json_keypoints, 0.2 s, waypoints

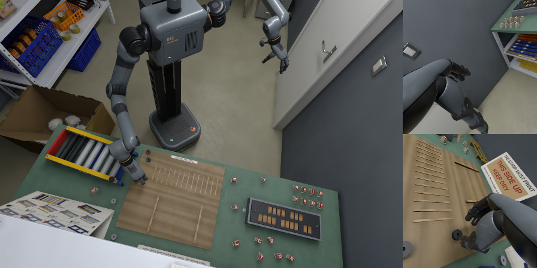R 514 -475 82, 0 0 -100, 100 8 0, 33, tips 17 22 123, 26 72 124, 6 71 124, -13 40 67. L 399 442 324, 0 0 -100, -90 -43 0, 96, tips 17 13 122, 29 -106 123, 6 -107 125, -18 -107 121. Base. Camera 855 -434 1178, -32 30 -90, 54 84 9
{"right": {"points": [514.4, -475.6, 202.0, 487.4, -477.7, 82.1, 540.3, -473.2, 81.9], "thumb": [16.8, 21.9, 123.1], "index": [25.8, 71.5, 124.3], "middle": [5.6, 71.4, 124.4], "ring": [-13.1, 40.4, 66.6]}, "left": {"points": [398.5, 442.6, 443.8, 346.5, 417.4, 323.7, 451.2, 467.5, 323.9], "thumb": [16.9, 12.7, 122.0], "index": [29.1, -106.0, 123.5], "middle": [5.6, -106.9, 124.6], "ring": [-18.0, -107.0, 121.0]}, "base": [0.0, 0.0, 0.000]}

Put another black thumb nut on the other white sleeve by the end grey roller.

{"right": {"points": [513.8, -474.1, 181.9, 487.0, -476.7, 62.0, 539.7, -472.1, 61.8], "thumb": [17.0, 21.4, 123.0], "index": [25.9, 72.3, 124.2], "middle": [5.6, 71.9, 124.5], "ring": [-13.2, 40.4, 66.5]}, "left": {"points": [398.2, 442.9, 443.8, 346.2, 417.7, 323.7, 450.9, 467.8, 324.0]}}
